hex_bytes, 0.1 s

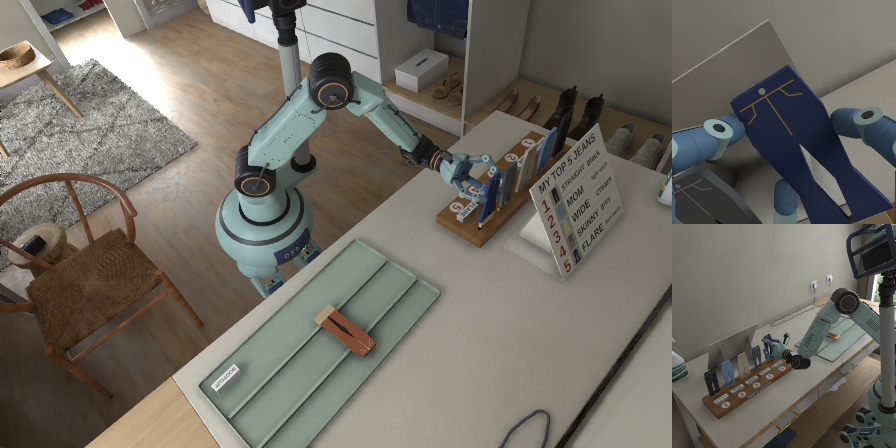R 274 845 827, 68 1 -74, -38 86 -33, 61, tips 0 -37 146, 38 22 147, -30 19 146. Base. Camera 1001, -11 74 66, 99 15 0

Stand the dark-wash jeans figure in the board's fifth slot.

7F38137EE809806827ACF800800800800800800800800800800800800
